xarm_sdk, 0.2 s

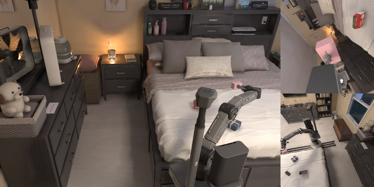R 481 -545 446, 98 0 -20, -20 16 -97, 0. Base. Camera -907 766 1406, 81 -27 -52, -31 -95 1
arm.set_servo_cartesian([481.3, -544.9, 446.2, -101.7, 9.2, -91.9])
arm.set_gripper_position(0)
base.move(0.0, 0.0, 0.0)

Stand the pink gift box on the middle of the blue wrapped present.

arm.set_servo_cartesian([481.1, -544.0, 446.7, -101.7, 9.2, -91.9])
base.move(-4.8, -15.9, -2.3)
